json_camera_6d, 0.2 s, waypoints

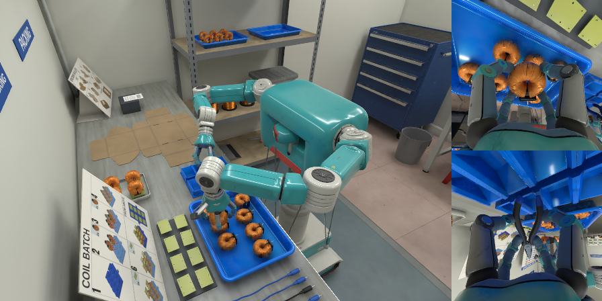R -92 60 1143, -5 98 -17, 61 -10 -79, 42, tips 0 -33 122, 38 0 123, 0 22 121, -19 0 121. L -23 216 904, 9 73 68, -99 11 0, 56, tips 0 36 123, 35 0 123, 0 -34 123, -34 0 123. Base. Camera 1604, -2 -81 -58
{"right": {"position": [-0.092, 0.060, 1.143], "rotation": [0.790, 0.143, 0.597, 0.611, -0.099, -0.785], "gripper": 0.042, "thumb": [0.000, -0.033, 0.122], "index": [0.038, 0.000, 0.123], "middle": [0.000, 0.022, 0.121], "ring": [-0.019, 0.000, 0.121]}, "left": {"position": [-0.023, 0.216, 0.904], "rotation": [0.075, 0.678, -0.731, -0.993, 0.115, 0.004], "gripper": 0.056, "thumb": [0.000, 0.036, 0.123], "index": [0.035, 0.000, 0.123], "middle": [0.000, -0.034, 0.123], "ring": [-0.034, 0.000, 0.123]}, "base": [0.000, 0.000, 0.000]}

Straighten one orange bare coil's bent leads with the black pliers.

{"right": {"position": [-0.092, 0.059, 1.142], "rotation": [0.790, 0.143, 0.597, 0.611, -0.099, -0.785], "gripper": 0.027, "thumb": [-0.001, -0.022, 0.118], "index": [0.015, 0.010, 0.116], "middle": [-0.010, -0.011, 0.097], "ring": [0.016, 0.007, 0.092]}, "left": {"position": [0.002, 0.249, 0.868], "rotation": [-0.138, 0.635, -0.760, -0.988, -0.037, 0.149], "gripper": 0.041, "thumb": [0.000, 0.016, 0.116], "index": [0.010, 0.009, 0.114], "middle": [-0.002, -0.014, 0.117], "ring": [-0.007, 0.008, 0.112]}, "base": [0.000, 0.000, 0.000]}
